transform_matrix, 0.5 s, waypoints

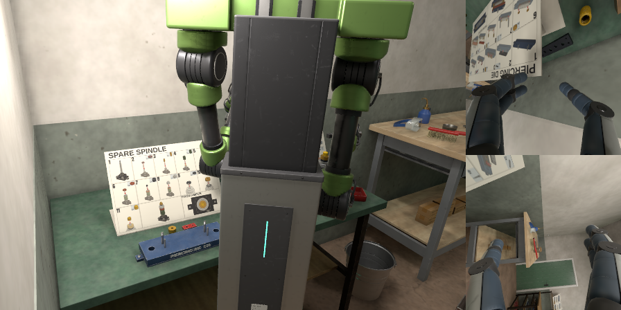R 513 -354 1078, 95 -30 4, -4 2 100, 126, tips 0 -75 146, 12 74 147, -12 74 147. L 555 125 1071, 55 -27 -79, 16 96 -21, 51, tips 0 35 145, 12 -34 147, -12 -34 147. Base. Camera -905 35 1489, 93 8 -37, 10 -99 4
right matrix: 0.300 -0.040 0.953 0.513 0.954 0.016 -0.299 -0.354 -0.004 0.999 0.043 1.078; gripper: 0.126; thumb: 0.000 -0.075 0.146; index: 0.012 0.074 0.147; middle: -0.012 0.074 0.147
left matrix: -0.822 0.163 0.546 0.555 0.014 0.964 -0.267 0.125 -0.569 -0.212 -0.794 1.071; gripper: 0.051; thumb: 0.000 0.035 0.145; index: 0.012 -0.034 0.147; middle: -0.012 -0.034 0.147
base: 0.000 0.000 0.000

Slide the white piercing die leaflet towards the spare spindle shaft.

right matrix: 0.299 -0.041 0.953 0.513 0.954 0.017 -0.299 -0.354 -0.004 0.999 0.044 1.078
left matrix: -0.734 0.644 0.215 0.623 0.618 0.765 -0.180 0.015 -0.280 0.001 -0.960 1.097
